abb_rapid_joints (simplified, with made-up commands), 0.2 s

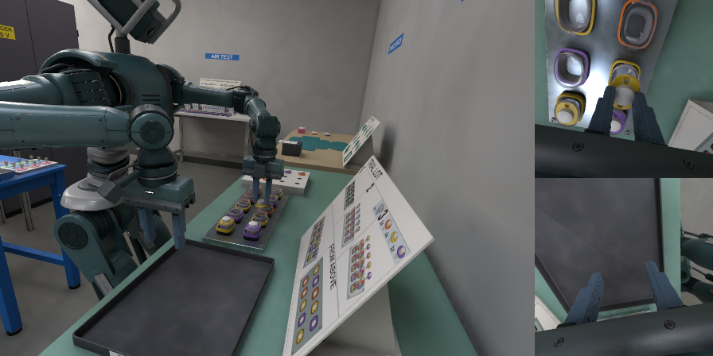R joints 107 103 -110 130 -90 86 -51, 282 -395 131, 2 11 -99, -98 21 0, 50. L joints 88 -2 -99 75 -89 81 -25, 447 -84 94, 0 0 -100, 98 -21 0, 22. Torso joints 439. Base. Camera 468 -856 414, -1 95 -31, 100 3 7
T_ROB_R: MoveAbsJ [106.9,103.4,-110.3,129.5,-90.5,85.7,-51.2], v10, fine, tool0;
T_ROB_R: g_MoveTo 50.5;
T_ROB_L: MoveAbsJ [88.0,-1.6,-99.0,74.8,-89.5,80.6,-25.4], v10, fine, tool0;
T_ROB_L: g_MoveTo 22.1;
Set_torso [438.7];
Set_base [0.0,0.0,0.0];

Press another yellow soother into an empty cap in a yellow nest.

T_ROB_L: MoveAbsJ [86.7,-2.1,-99.9,73.8,-90.3,79.6,-26.0], v80, fine, tool0;
T_ROB_L: g_MoveTo 12.1;
Set_base [-0.2,0.2,0.0];
